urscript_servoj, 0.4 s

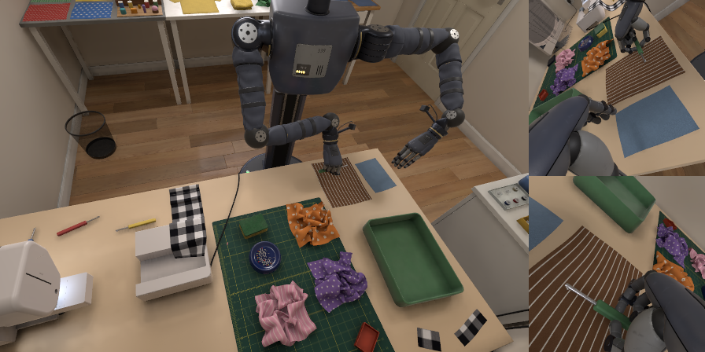R joints 43 -3 -103 101 6 -95 95, 303 145 785, 0 0 -100, 98 21 0, 2, tips 18 34 106, 19 58 107, 6 45 63, -10 42 56, -22 42 51. L joints 94 106 -123 107 122 -50 -85, 301 446 872, 0 0 -100, -44 90 0, 96, tips 15 12 123, 21 -106 124, 4 -106 125, -13 -107 122, -28 -104 102. Torso joints 730. Base. Camera 967 -260 1677, -58 10 -81, 7 99 8
servoj([0.7561, -0.0488, -1.7980, 1.7646, 0.1042, -1.6626, 1.6566]) # right
rq_move(248) # right
set_thumb([0.018, 0.034, 0.106]) # right
set_index([0.019, 0.058, 0.107]) # right
set_middle([0.006, 0.045, 0.063]) # right
set_ring([-0.010, 0.042, 0.056]) # right
set_little([-0.022, 0.042, 0.051]) # right
servoj([1.6365, 1.8556, -2.1493, 1.8756, 2.1298, -0.8769, -1.4752]) # left
rq_move(0) # left
set_thumb([0.015, 0.012, 0.123]) # left
set_index([0.021, -0.106, 0.124]) # left
set_middle([0.004, -0.106, 0.125]) # left
set_ring([-0.013, -0.107, 0.122]) # left
set_little([-0.028, -0.104, 0.102]) # left
set_torso([0.730])
set_base([0.000, 0.000, 0.0000])

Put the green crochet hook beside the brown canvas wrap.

servoj([0.6203, -0.1280, -1.7288, 1.6318, -0.0158, -1.6389, 1.5695]) # right
rq_move(255) # right
set_thumb([0.019, 0.037, 0.104]) # right
set_index([0.019, 0.054, 0.105]) # right
set_ring([-0.011, 0.043, 0.056]) # right
servoj([1.6360, 1.8556, -2.1507, 1.8769, 2.1294, -0.8750, -1.4749]) # left
